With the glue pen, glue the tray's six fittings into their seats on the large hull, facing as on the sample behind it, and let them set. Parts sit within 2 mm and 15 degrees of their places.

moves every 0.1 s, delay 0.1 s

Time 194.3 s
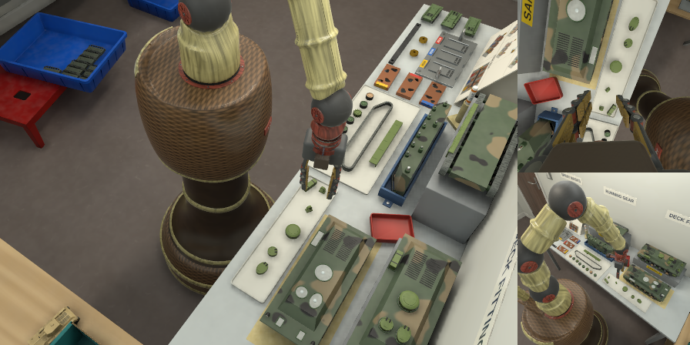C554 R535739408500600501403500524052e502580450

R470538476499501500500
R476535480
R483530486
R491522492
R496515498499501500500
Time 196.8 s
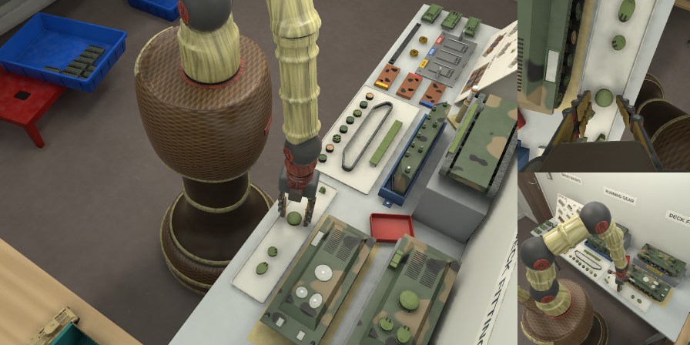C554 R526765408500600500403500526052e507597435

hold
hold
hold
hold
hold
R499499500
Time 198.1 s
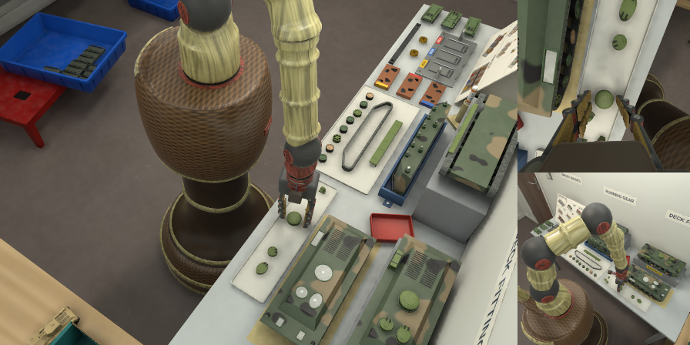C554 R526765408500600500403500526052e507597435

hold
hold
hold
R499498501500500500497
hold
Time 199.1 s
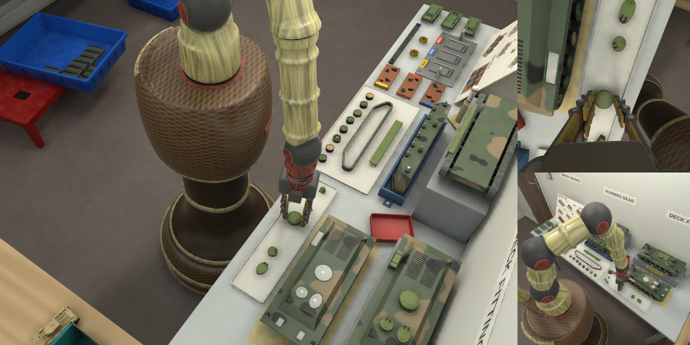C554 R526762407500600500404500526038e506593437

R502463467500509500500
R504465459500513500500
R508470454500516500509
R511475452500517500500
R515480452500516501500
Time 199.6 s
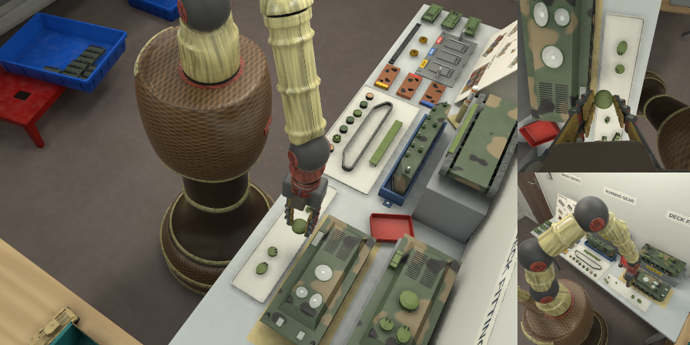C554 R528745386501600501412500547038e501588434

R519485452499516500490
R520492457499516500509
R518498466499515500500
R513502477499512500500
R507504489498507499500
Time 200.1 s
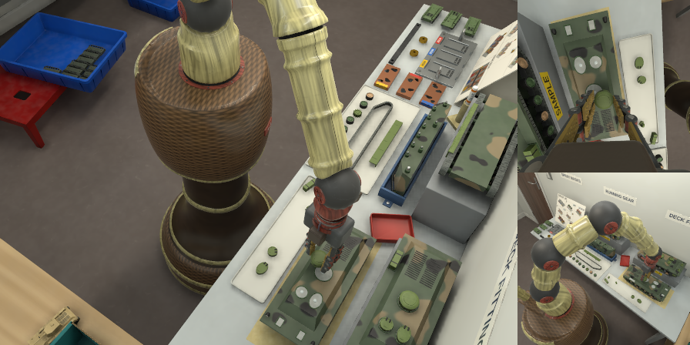C554 R539741363499600501429499571039e505595425

R502504498499503499500
R500503501
Re504500493
hold
hold
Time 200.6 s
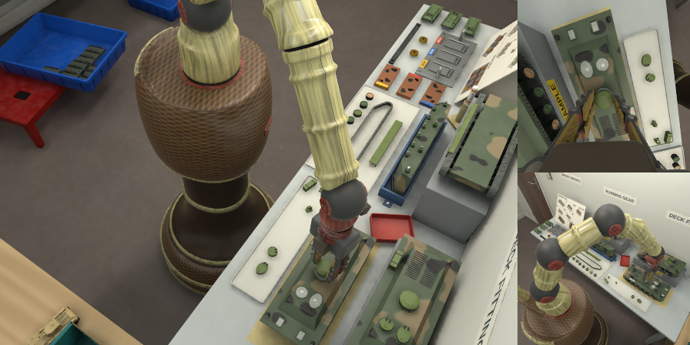C554 R540743361500600500433500574039e506596424

hold
hold
hold
hold
R499498502
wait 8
R500503501
R500507501
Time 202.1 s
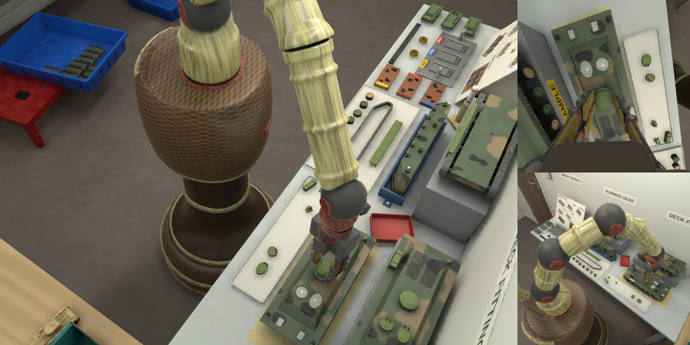C554 R540743361500600500433500574039e506597423

R499507501
R499504501
R499502501
R500501502
R500500502
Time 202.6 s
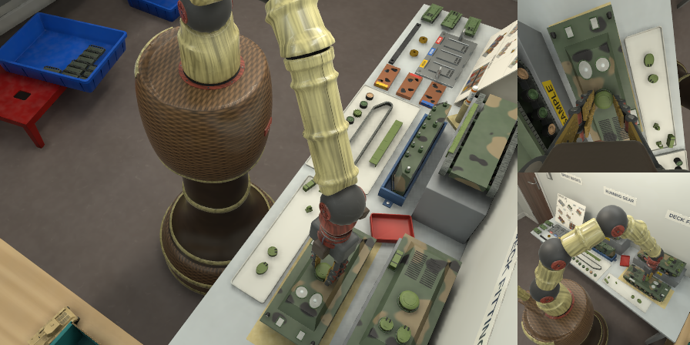C554 R540747361500600500433500574039e507599422

hold
hold
R499499501500500500510
R499499501500500500507
hold
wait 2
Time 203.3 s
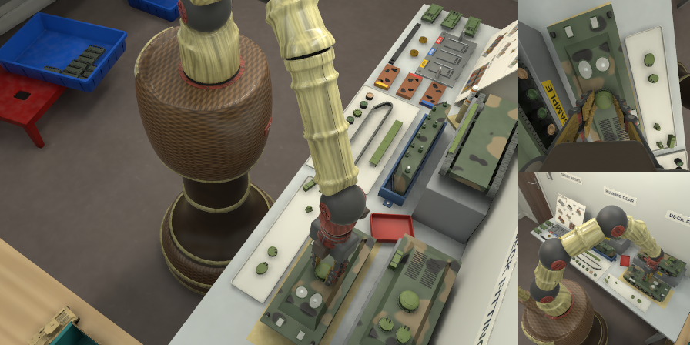C554 R540747361500600500433500574043e507599422

hold
R499494502
R499488502
R495479504
R487471510
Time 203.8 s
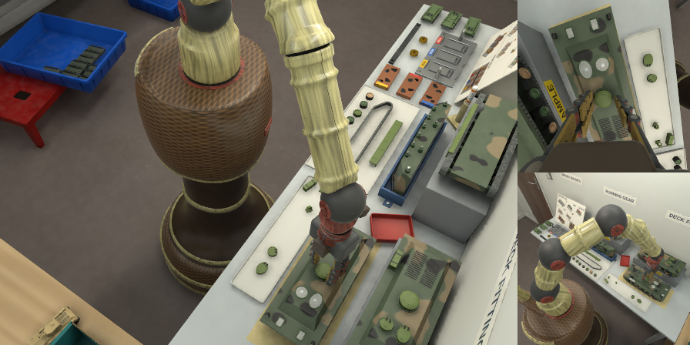C554 R539743362500600500433500574046e506596424

R475477517500499500500
R463495521500498500500
R456512520500498500500
R455521516500498500500
R457526511500497501500
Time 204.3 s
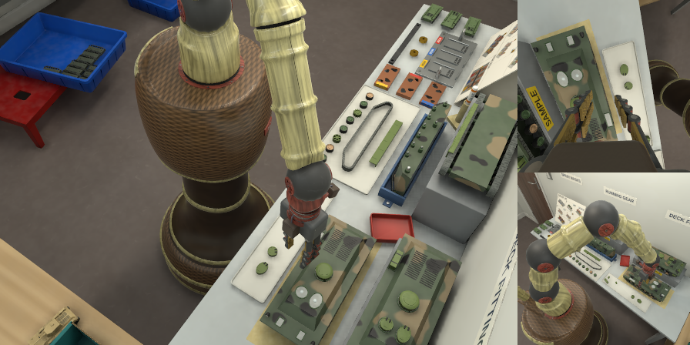C554 R520743371501600500430501572046e495589428

R459528507
R465527504500498500500
R475523502500498500500
R486517500500498501500
R495512501
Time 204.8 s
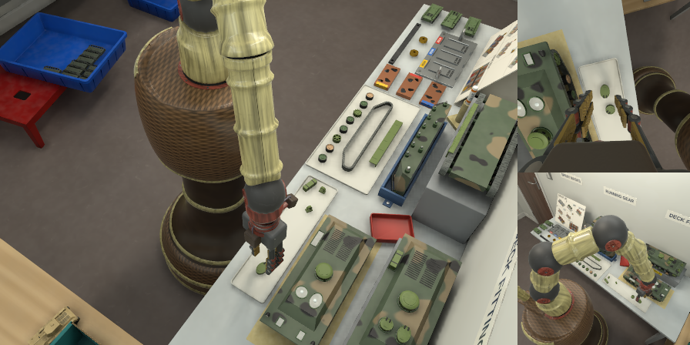C554 R504757372501600501428500569046e489596421

R499506501
R499503502
R499500501
hold
hold
hold
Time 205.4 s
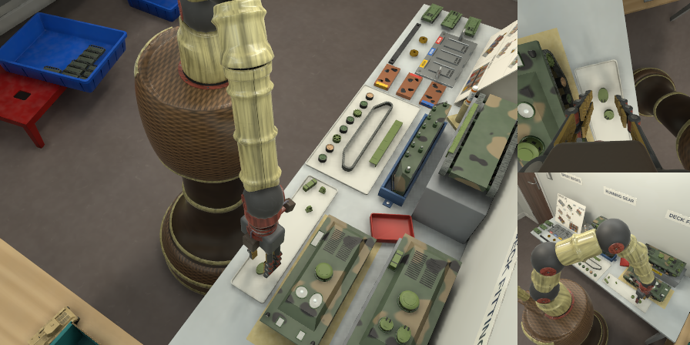C554 R504760372500600500427500569046e490598420

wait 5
R500503501500500500492
R500508500
R500511500500501500500
R499511500
R499508502
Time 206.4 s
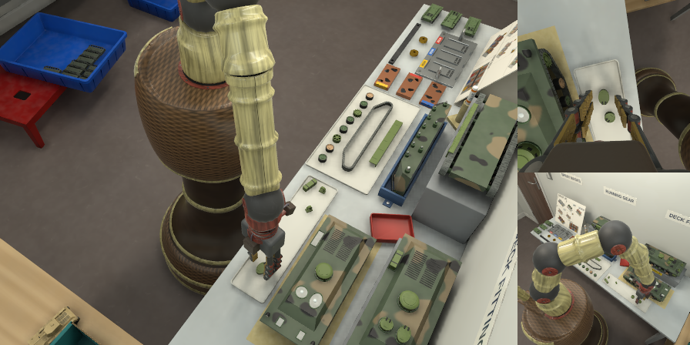C554 R504764371500600501428499569042e490602417

R499504502
hold
hold
hold
R500499501499500500485
Re501499494
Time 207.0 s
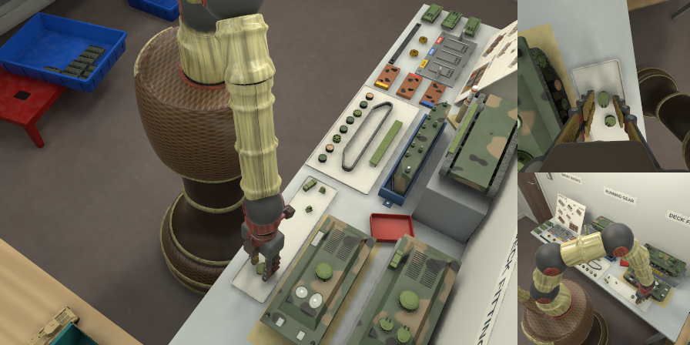C554 R504766372500600500428500569038e491603416

hold
hold
hold
hold
hold
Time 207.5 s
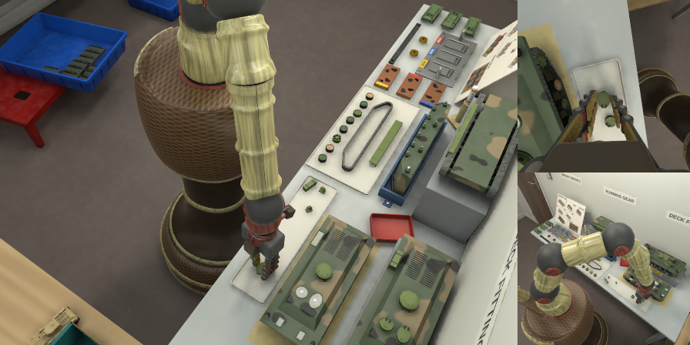C554 R504766372500600500428500569024e491603416

hold
R499494501
R499488501
R503477498
R508466494501498500500
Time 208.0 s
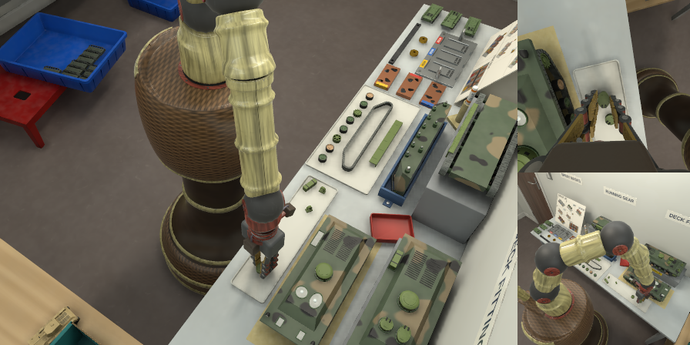C554 R504761371500600500428500569024e490599418

R516461486500496500500
R524463479500495500500
R530468473500495500500
R534475469501495500500
R535482468500494500500
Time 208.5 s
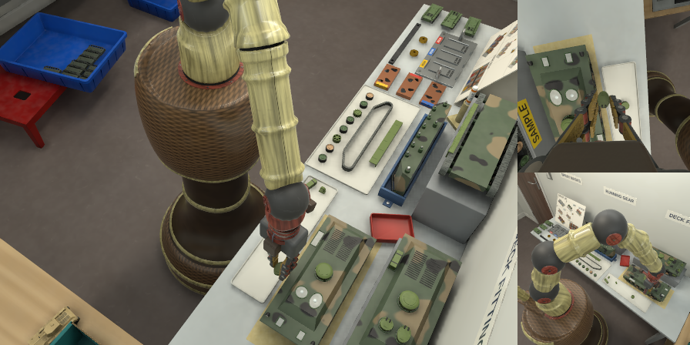C554 R518744359500600500422500563024e495594421

R536488468500494499500
R531493472500494499500
R524499479499495499500
R516502487499496499500
R508504494
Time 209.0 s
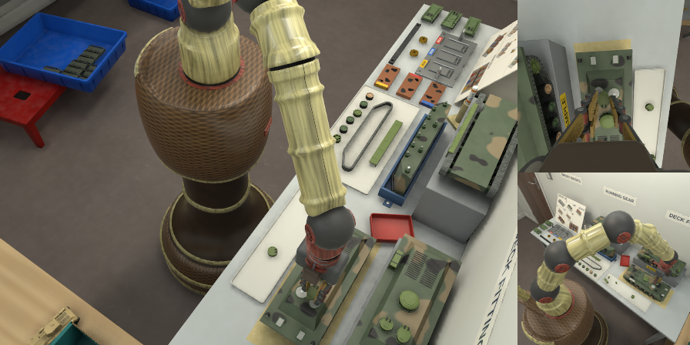C554 R533742345500600501416500555024e502601416

R502503499
R500502501
R500500501
hold
hold
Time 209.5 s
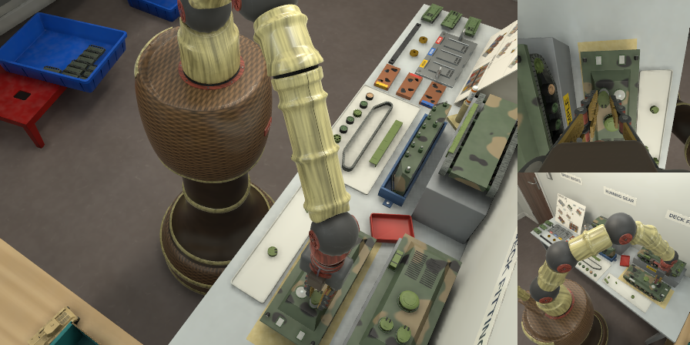C554 R534744344500600500416500554024e503603415

hold
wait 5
R499503501
R498506501
R498507502
R499504502
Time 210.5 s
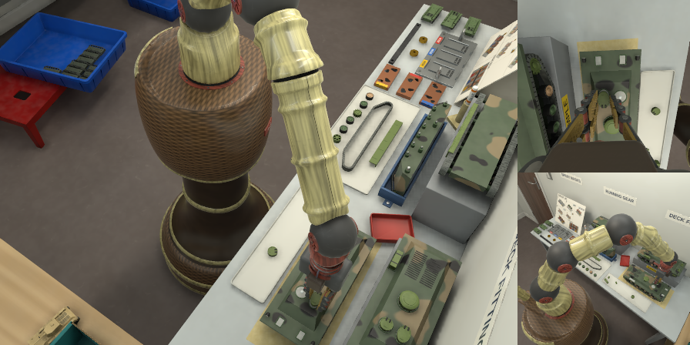C554 R534746344501600500416500554024e503604414

R499503502
R499501501
R499500501
hold
hold
R500499502500499500507
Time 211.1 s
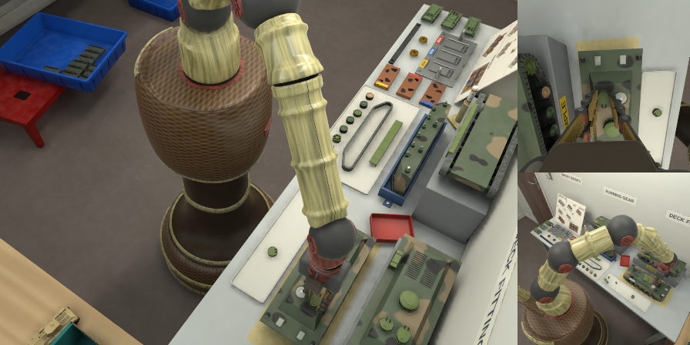C554 R534748344501600500416500554024e503605413

hold
hold
hold
R499498501
hold
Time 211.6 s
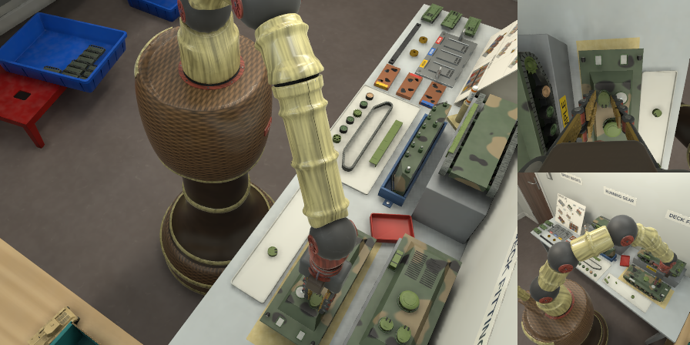C554 R534748344500600500416500554031e503605413

R499494501
R499487501
R495479508
R488474521500497500500
R481480533500494500500
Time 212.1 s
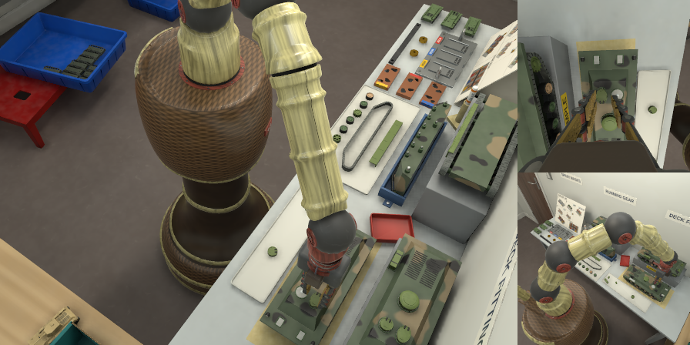C554 R532741348501600500415500552031e501598418

R475495542500490500500
R472510545500488501500
R473517545500488501500
R474522543501487500500
R475525542501487500500
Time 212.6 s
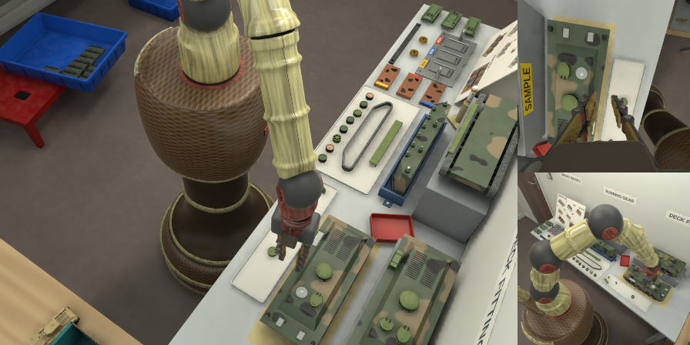C554 R518746371501600499405501533031e495591426

R479525537501488500500
R484523527500489501500
R490519517500491501500
R495513509500495500500
R498507503500498500500
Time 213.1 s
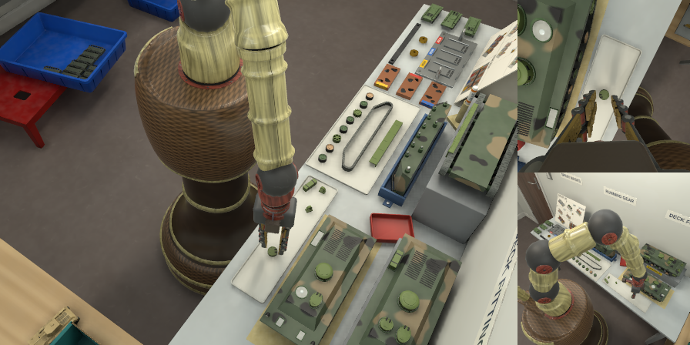C554 R510758383500600500401500515031e494594425

R499503501500499500500
R500501501
hold
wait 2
R499498501500500500507
hold
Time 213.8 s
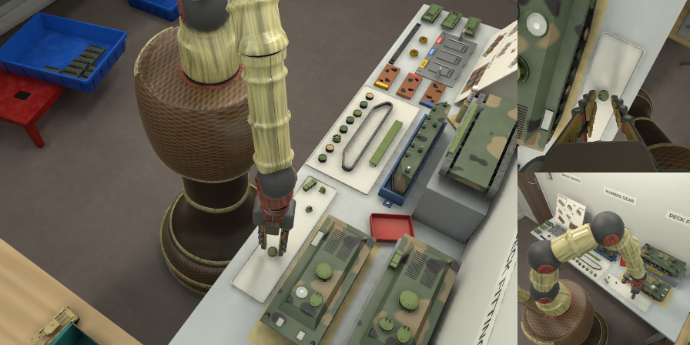C554 R510760383500600500401500514031e494596424

hold
hold
hold
hold
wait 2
R500503502500498500500
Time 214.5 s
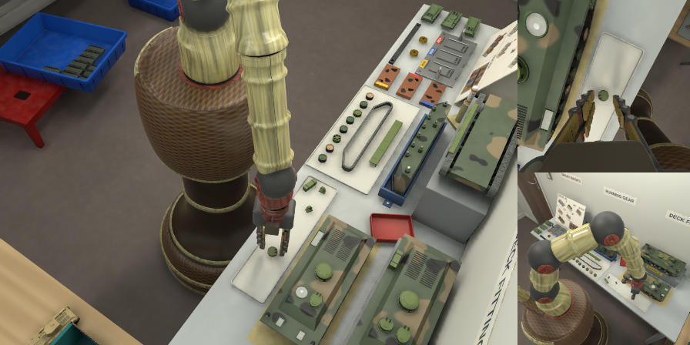C554 R510760383500600500401500514038e494596424

R500507502500496500500
R500510502500497500500
R500510501
R500508501
R500504501
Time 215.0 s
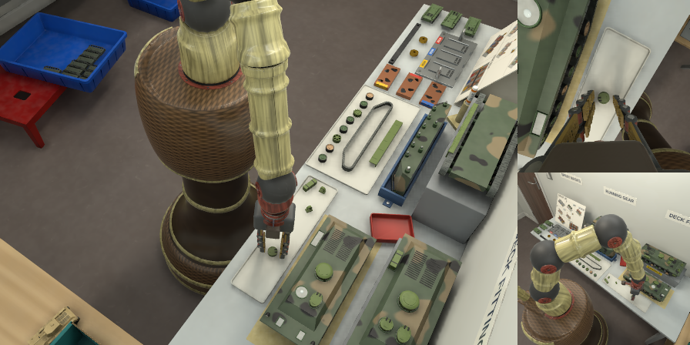C554 R511765384500600500401500510038e496600421

hold
R499499501
hold
hold
R499498501500499500485
hold
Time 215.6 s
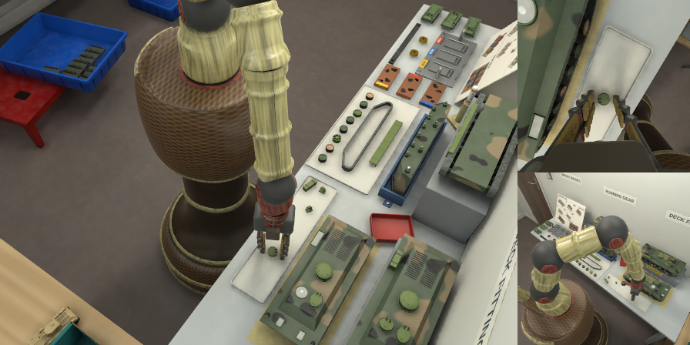C554 R510766384500600500400500510038e496600421

hold
R500498501
hold
hold
R499497501
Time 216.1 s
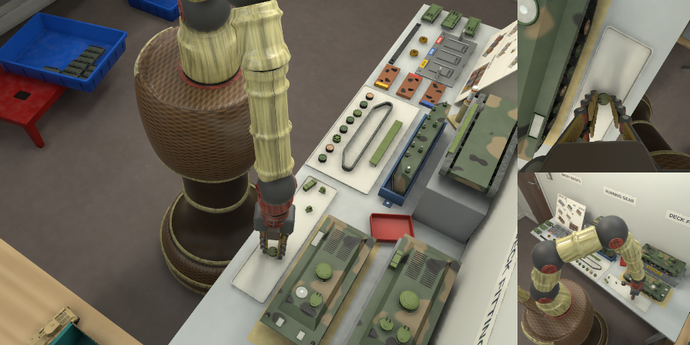C554 R511766384500600500400500510025e496600421

R499492501
R500485500
R500474494500496500500
R501465485500489500500
R504464473500481500500
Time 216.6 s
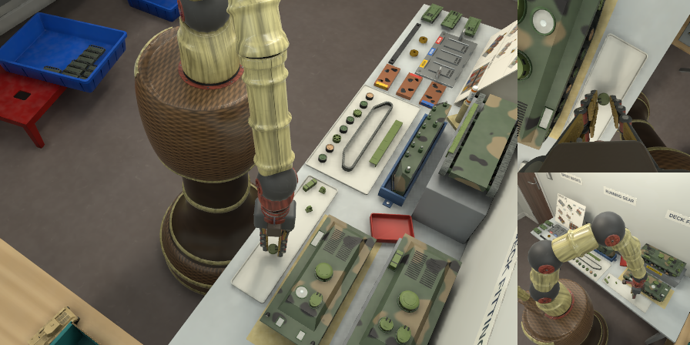C554 R511756380500600500400500502025e494594425

R507469464500475500500
R512475459500473500500
R517480458500472500500
R521484461500472500500
R523487464499472500500
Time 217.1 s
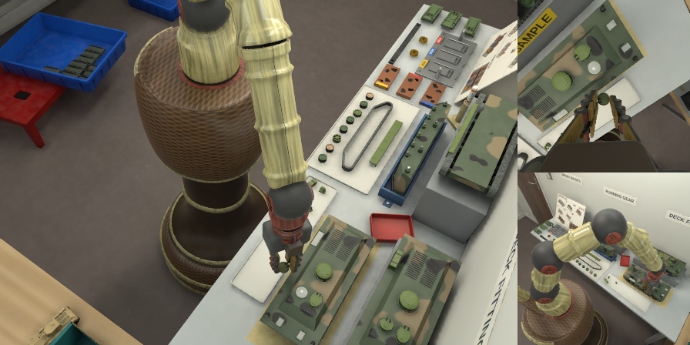C554 R519743359500600501412501453025e495594421

R521492473499474500500
R516497483499478500500
R509500491499486500500
R504502497499494500500
R501503501
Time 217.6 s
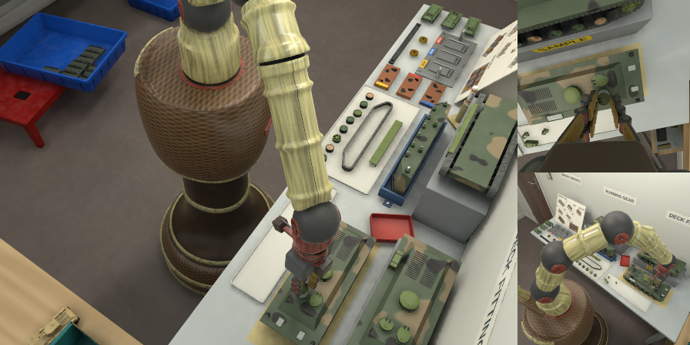C554 R526743349500600500432500427025e499598417

R499502501
R499500501
hold
hold
R500498502500499500500
hold
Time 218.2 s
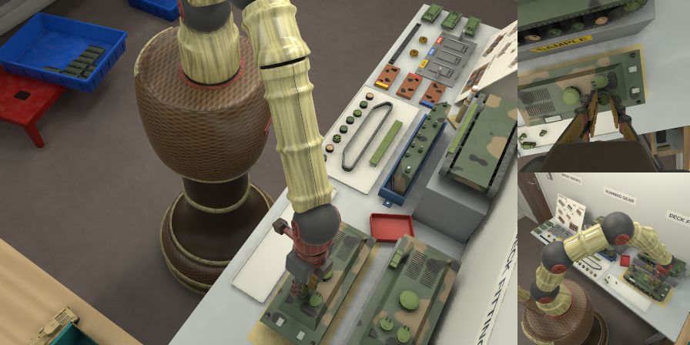C554 R526744349500600500432500426025e499599417

R499498501
hold
hold
R499502501500501500500
R498506501500502500500
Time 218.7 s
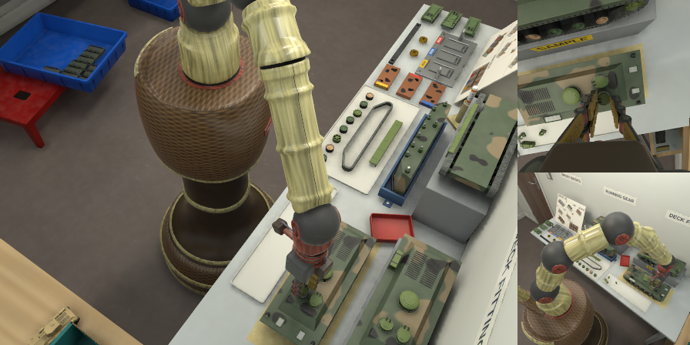C554 R526744349500600500432500427025e499599417

R498506502
R499504501
R499503501
R499502501
hold
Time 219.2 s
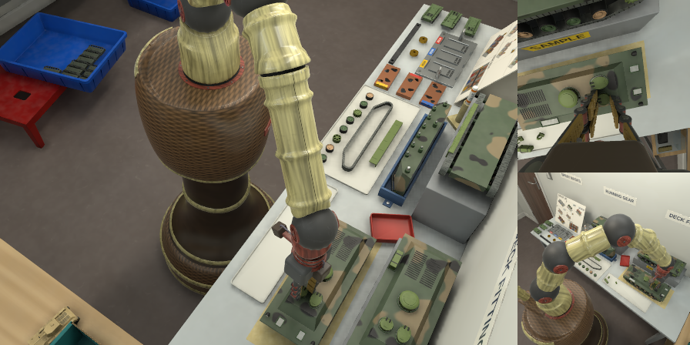C554 R526747349500600500431500427025e499601416

hold
R500499502
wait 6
R499499502
hold
hold
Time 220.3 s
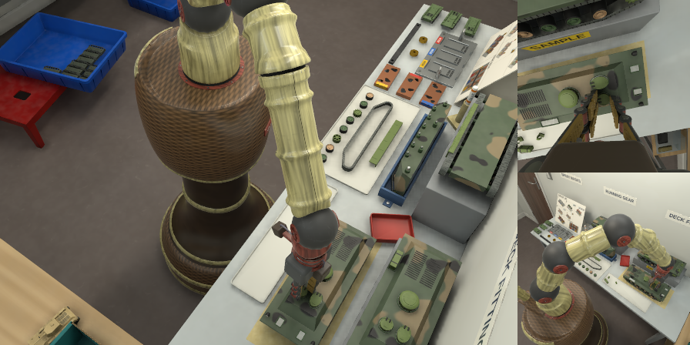C554 R526747349500600500431500427025e499601416

hold
R500499502500500499506
hold
R500499501500500500500
hold
R500497501
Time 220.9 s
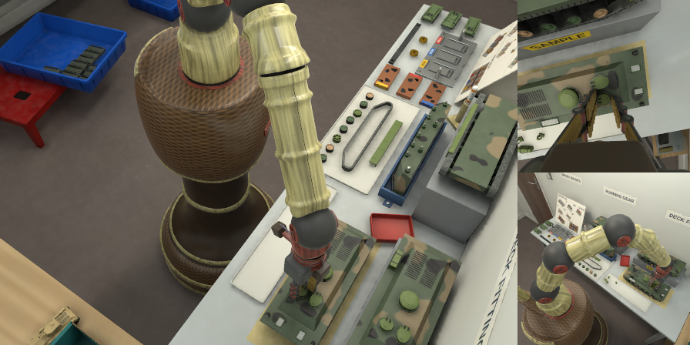C554 R526748349500600500431500427031e499601416

R499491501
R499482502
R501469507
R503459516
R507456527500502500500
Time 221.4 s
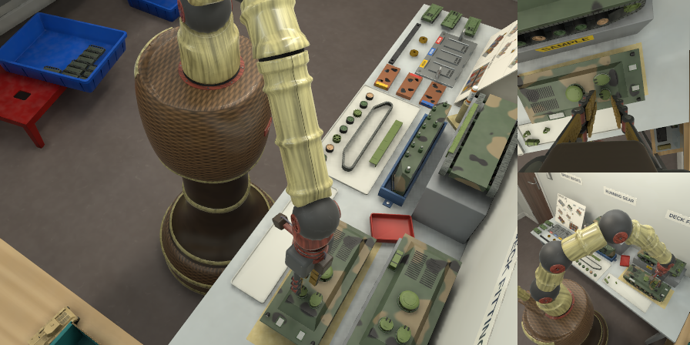C554 R527736352500600500431500427031e498593422

R510459535500503500500
R513464541501503500500
R516469544501504500500
R518473546501505500500
R519475547501505500500
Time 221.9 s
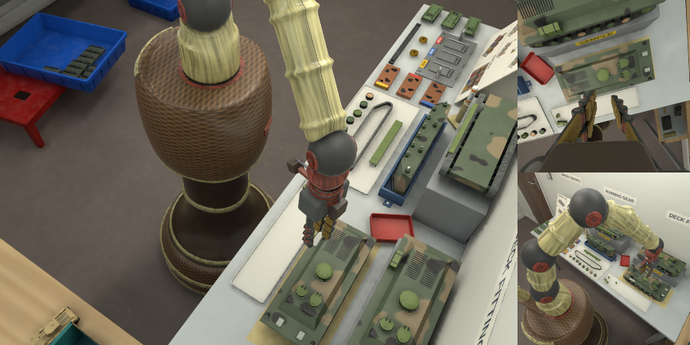C554 R535718374500600499426500432031e497577442

R521478547501506500500
R523480547501507500500
R525481547501507500500
R526482547501507500500
R527484547501508499500
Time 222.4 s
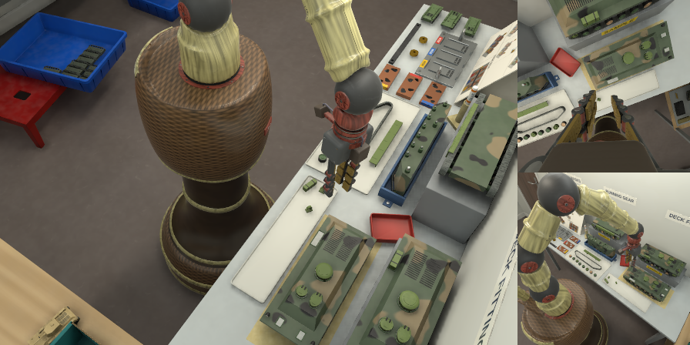C554 R547708399500600499419499442031e497569460

R528486547501508499500
R529487546501507500500
R531488545501507500500
R533489545501507499500
R533490544501507499500
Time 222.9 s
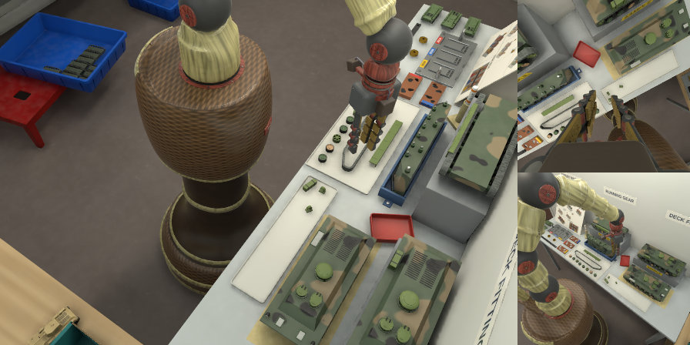C554 R564701424500600499411499454031e499565472

R534491543501507499500
R536492542501507499500
R537493541502507499500
R538493541502508499500
R539494539501508499500
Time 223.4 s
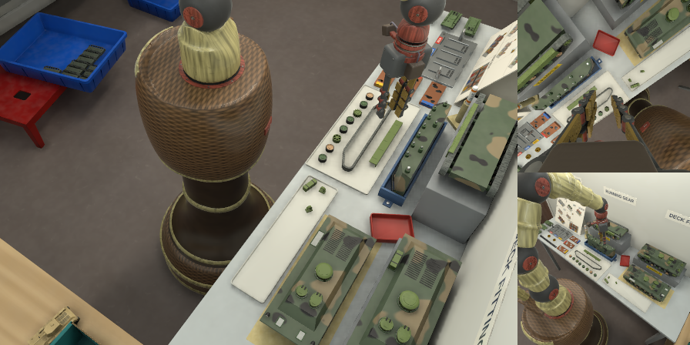C554 R583697447500600500406500466031e506566479

R539496539501507499500
R540498538501507499500
R541498536501507499500
R543499535501507499500
R543500534501507499500
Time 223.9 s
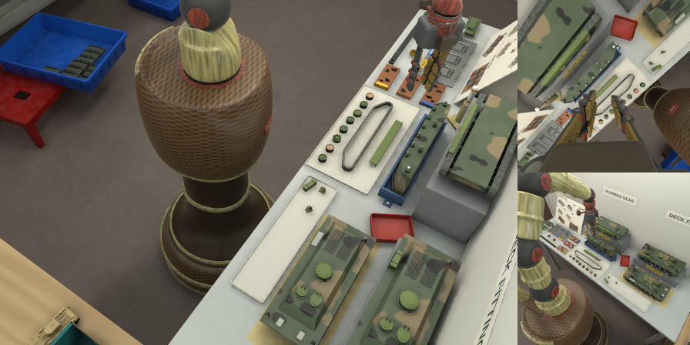C554 R606696467500600500402500479031e519570485

R544502533501507499500
R544503531500507499500
R545506530500508499500
R545508529501508499500
R546510527501507499500
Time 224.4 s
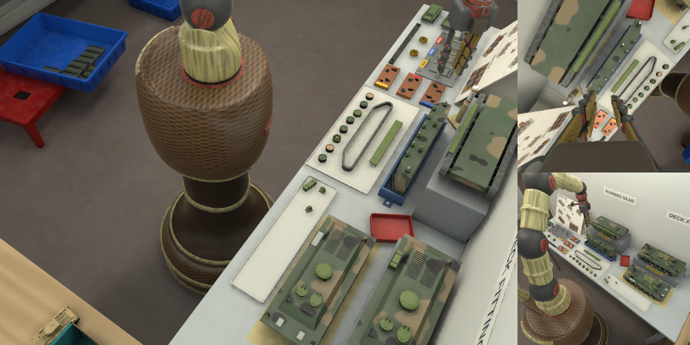C554 R630699485499600499400499493031e537581490

R545513525501506499500
R545517524500506499500
R544522521500506498500
R539529517501505498500
R532534513501503499500
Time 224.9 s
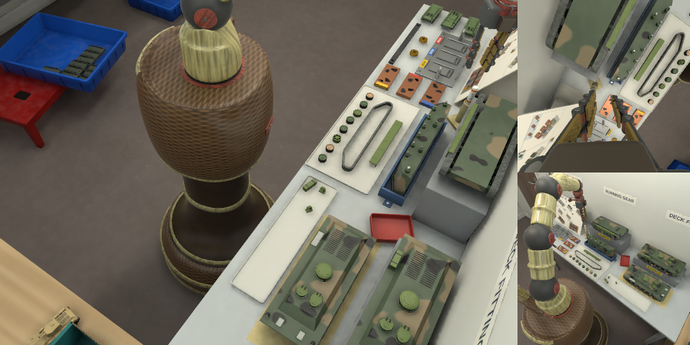C554 R655710497499600500400499504031e557600496

R520532508500502499500
R509525503500502498500
R502515500
R499508499
R498505499
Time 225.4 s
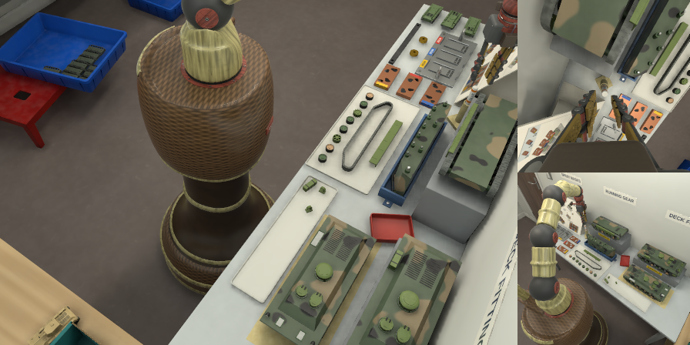C554 R661723500500600500400500507031e564611497

R499504499
hold
hold
hold
hold
hold
